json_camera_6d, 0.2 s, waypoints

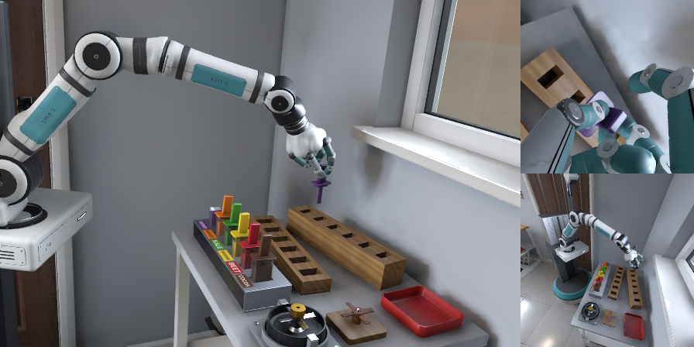R 160 -9 1271, 45 69 56, 54 29 -79, 9, tips 0 -11 148, 43 -14 147, 8 10 148, -8 11 148, 20 7 93. Base. Camera 559, 8 -95 -30
{"arm": {"position": [0.160, -0.009, 1.271], "rotation": [0.711, -0.661, 0.241, 0.537, 0.289, -0.793], "gripper": 0.009, "thumb": [0.000, -0.011, 0.148], "index": [0.043, -0.014, 0.147], "middle": [0.008, 0.010, 0.148], "ring": [-0.008, 0.011, 0.148], "little": [0.020, 0.007, 0.093]}, "base": [0.000, 0.000, 0.000]}

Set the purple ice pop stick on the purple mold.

{"arm": {"position": [0.118, -0.033, 1.256], "rotation": [0.727, -0.648, 0.228, 0.515, 0.295, -0.805], "gripper": 0.000, "thumb": [0.000, -0.004, 0.144], "index": [0.042, -0.014, 0.147], "middle": [0.005, 0.005, 0.145], "ring": [-0.005, 0.005, 0.144], "little": [0.020, 0.006, 0.094]}, "base": [0.000, 0.000, 0.000]}
